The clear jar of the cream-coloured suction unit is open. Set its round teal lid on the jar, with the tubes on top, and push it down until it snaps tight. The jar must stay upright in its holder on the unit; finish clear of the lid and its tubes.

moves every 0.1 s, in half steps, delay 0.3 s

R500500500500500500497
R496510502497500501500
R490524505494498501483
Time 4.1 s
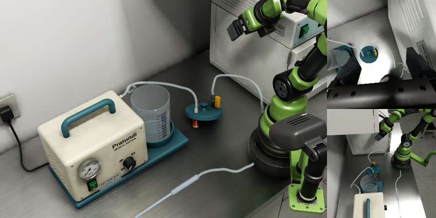C544 R550677514471578555589501546094

R477548509486496503500
R464572513478494505485
R453592515473494505500
R447604514471494505485
R446604511472494504500
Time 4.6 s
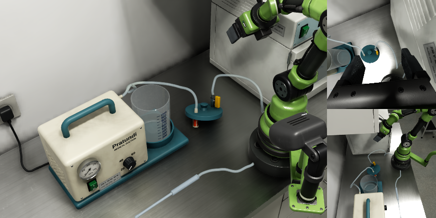C544 R548683516469581550588504548066

R450598509474496500500
R452590505478498498488
R454584502479500496500
R453580499481500497500
R453580496482500495500
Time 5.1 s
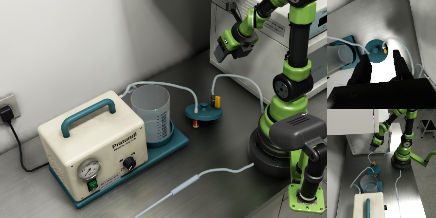C544 R536705518466589530586516549036

R453578496483500497500
R457576497485500498500
R464564496488500500500
R474548496493502500500
R483530497
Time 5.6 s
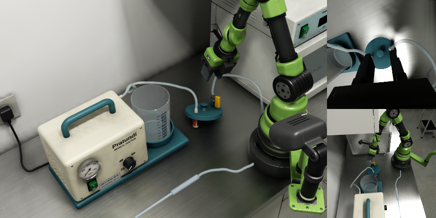C544 R526723518469594517587520546034

hold
R497506501
hold
hold
hold
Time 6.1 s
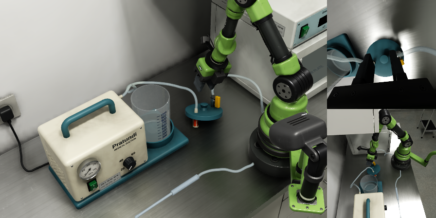C544 R521732517470594513587522544034

R500512493497498501500
R500524486496498500500
R498538480494498498500
R499544478
R498546480
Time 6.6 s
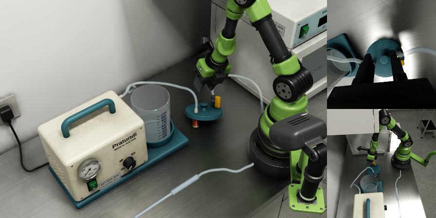C544 R521733517469594512587523544034

R499542483
R500534486
R499528487
R499520490
R500516493
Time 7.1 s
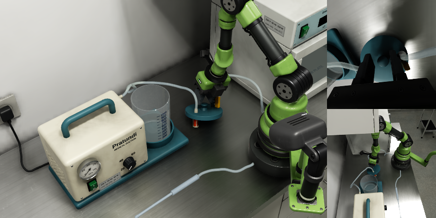C544 R521742512470595510587523544034

hold
hold
hold
R500500500500500500466
hold
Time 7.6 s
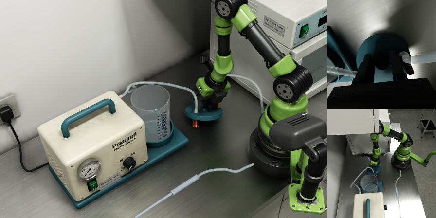C544 R521746511470595510587523544034

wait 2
R500498500
R500486500
R500470500500498500500
R498446499505490503500
R497426498510482506500
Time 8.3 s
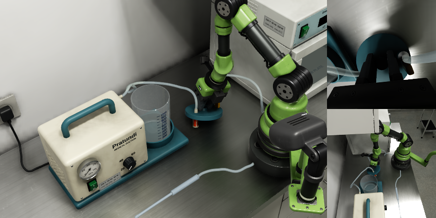C544 R521746511470595510587523544025

R495416497514476509500
R493414496515472510500
R493414493518468509500
R491414492519466507500
R489420491519466507500
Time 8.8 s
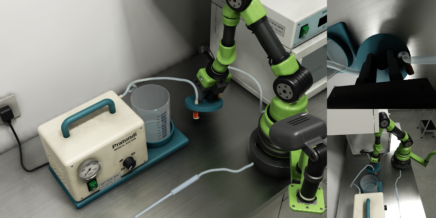C544 R521734510466593512582523553025

R488428493517468506500
R488436493516472505500
R486438491514474504500
R483438489512472503500
R481436488512470503500
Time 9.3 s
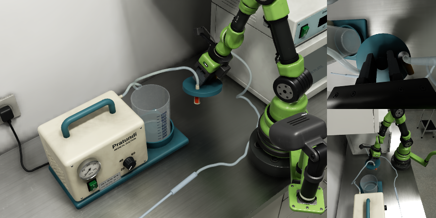C544 R518715508457589515564519574025

R478438486513470501500
R476440485511472502500
R478452486509476501500
R485464490506482502500
R490480494
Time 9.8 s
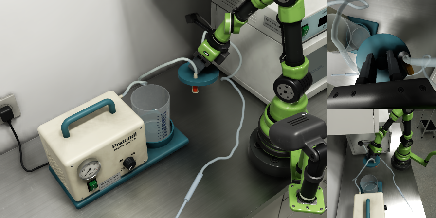C544 R515702506452586514546511588025

hold
R498496499500498500500
hold
hold
hold
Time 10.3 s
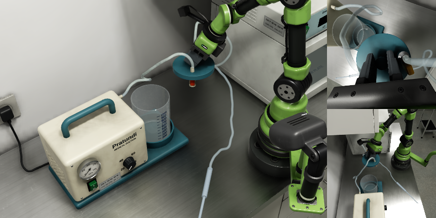C544 R511695504450586512536508593024

R486492491502494504500
R470486481507488504500
R443480467508478505500
R421480453511468505500
R405482445510462504500
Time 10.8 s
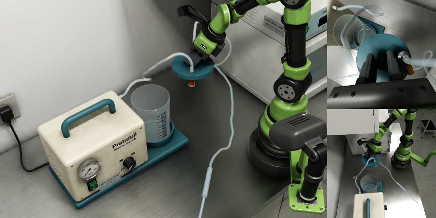C544 R510694503449585512534507594024

R396488439508458503500
R401498443504460500500
R413510447502466501500
R435524461500476500500
R456536472499486502500
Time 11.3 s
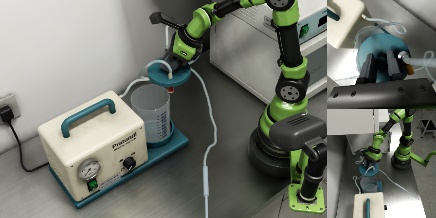C544 R492691493446584505509500600024

R476542485
R489546491
R496542495
R498536499
R500526500
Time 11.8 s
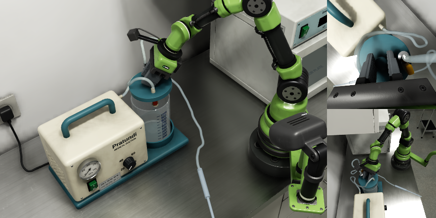C544 R480698486446584499496499600024

R502520501
R502516501
R500514500
R500512500
R500514500
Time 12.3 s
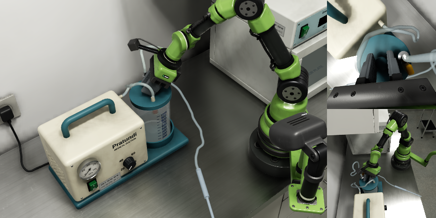C544 R480705486445584498496500600024

hold
hold
hold
hold
hold
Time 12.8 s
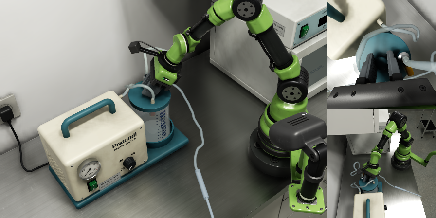C544 R480707486445583499496499600024

R499500497
R500494500
R500490500
R500492500
hold
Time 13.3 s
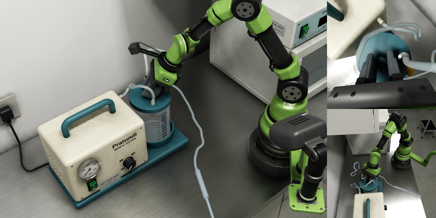C544 R480707486446584498496500600024

R498496499
hold
hold
hold
R500500500500498500500
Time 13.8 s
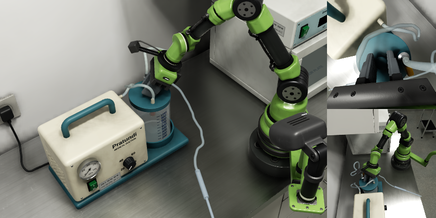C544 R480706486446584498496500600024

R501500503501498498500
R501502503500500496500
R499504502500500493500
R498504499500500493500
R498506499500500493500
R498504499502500494500
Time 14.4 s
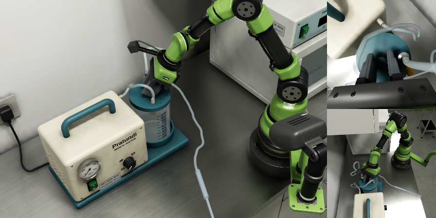C544 R480706486447585498496500600024

R500504500502500494500
hold
hold
hold
hold
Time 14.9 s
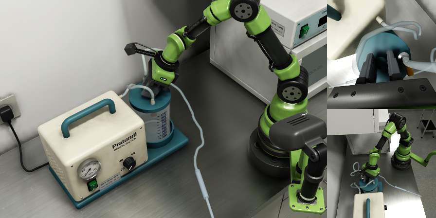C544 R480707486452588498496500600024

R500504500
R498508499
R500514500
R500516500
R500522500
R500526500
R500528500
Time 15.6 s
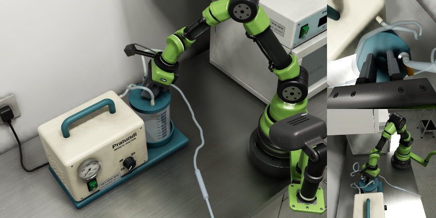C544 R480708486452587498496500600024

R498530499
R498532499500498496500
hold
hold
hold
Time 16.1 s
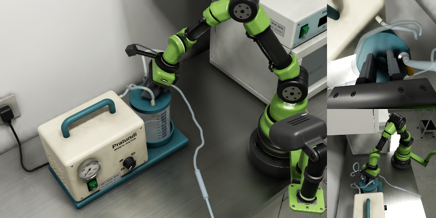C544 R480709486450587498496500600024

R500520500499500497500
R500510500
R500504500
R498498499500496500500
R499496497500484500500
R499496497500466500500
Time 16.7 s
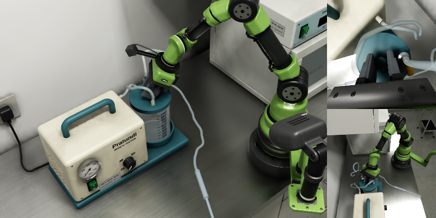C544 R480709486450587498496499600024

R499496497500450500500
R501496498499440502500
R502496497499430502500
R502498497501424503500
R502498497502418501500
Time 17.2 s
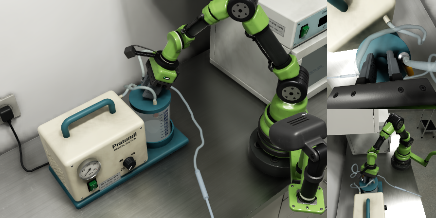C544 R480709486452587488474500597024

R502498497502416501500
R504498498500416500500
R505498496500420500500
R505498496499424502500
R505498496499428502500
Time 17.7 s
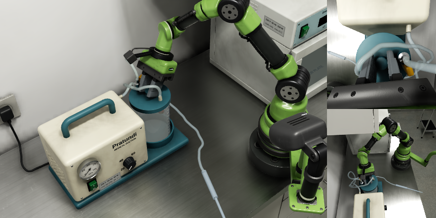C544 R480708485468587463424500565024

R502498497499436502500
R502498497499450502500
R500498496499482502500
R500498496499516502500
R498498496500542500500
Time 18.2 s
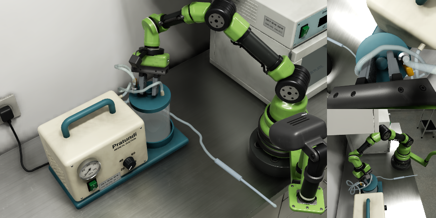C544 R481708485491587451401500517024

R497498498500558500500
R498498499500570500500
R497498501500578500500
R499498502500582500500
R498498503500582500500
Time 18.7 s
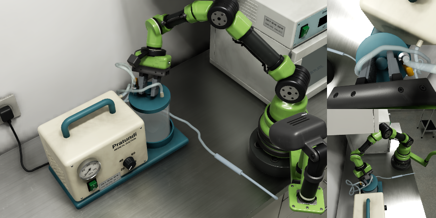C544 R480708485481587454407499537024

R501498506500582500500
R502498508500580500500
R504498509500576500500
R504498509499570502500
R502498508499560502500
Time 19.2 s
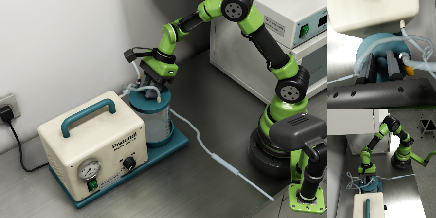C544 R480709486457587475447499585024

R500500504499550502500
R499502502500532500500
R500504500498516499510
R502504501498506499508
hold
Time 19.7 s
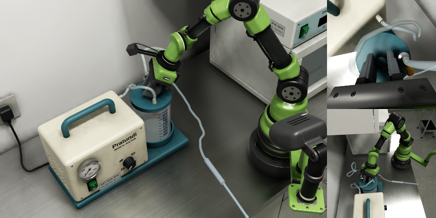C544 R480708487450586497493499600024

R501500503501508498500
R501498503501514498500
R501498503500512500500
hold
R500500500500502500500
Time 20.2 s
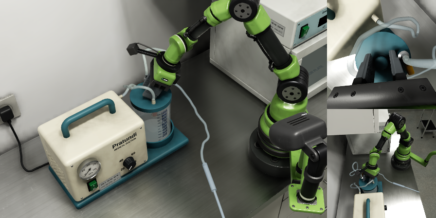C544 R481709488450587500500500600032

R500500500
hold
hold
R507488500
R514474497
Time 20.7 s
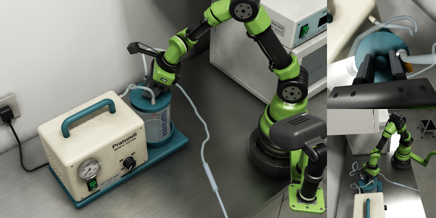C544 R481709488450587502504500600032

R525454497499500502500
R533438497498500503500
R542420498498498506500
R543410499500498507540
R542410498499500509540
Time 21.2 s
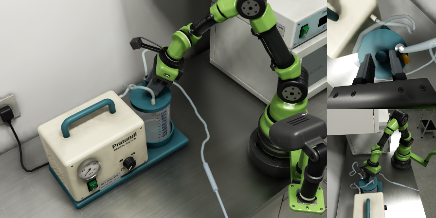C544 R484703487450587502504500600032

R537418497499500509540
R527438498500500507539
R520456498501500506500
R510476499
hold
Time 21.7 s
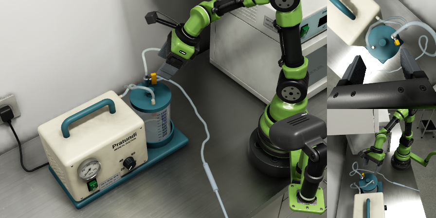C544 R493684487444583501504501600072

hold
hold
hold
hold
hold
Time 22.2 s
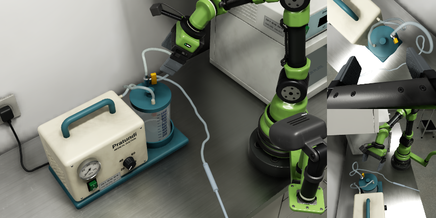C544 R494680487443582502504500600094

hold
hold
hold
hold
hold
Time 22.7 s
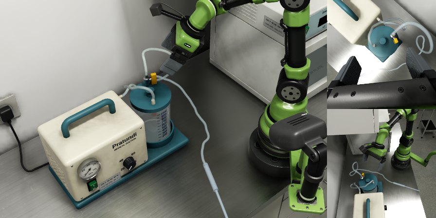C544 R494680487443582502504501600094

done
